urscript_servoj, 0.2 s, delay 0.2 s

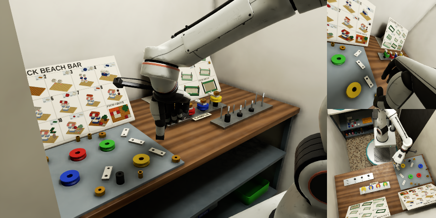R joints -37 -7 129 -62 65 82, 473 156 929, 0 0 -100, 80 -60 0, 16, tips 25 40 154, 24 93 156, 9 62 105, -14 57 93, -30 55 84. Torso joints 427. Base. Camera -155 471 1330, 81 -41 -41, -45 -89 -1
servoj([-0.6416, -0.1208, 2.2489, -1.0862, 1.1349, 1.4226])
rq_move(226)
set_thumb([0.025, 0.040, 0.154])
set_index([0.024, 0.093, 0.156])
set_middle([0.009, 0.062, 0.105])
set_ring([-0.014, 0.057, 0.093])
set_little([-0.030, 0.055, 0.084])
set_torso([0.427])
set_base([0.000, 0.000, 0.0000])

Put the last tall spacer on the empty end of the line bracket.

servoj([-0.8564, -0.0055, 2.1490, -1.0860, 1.2137, 1.5088])
set_index([0.024, 0.092, 0.156])
set_middle([0.009, 0.062, 0.104])
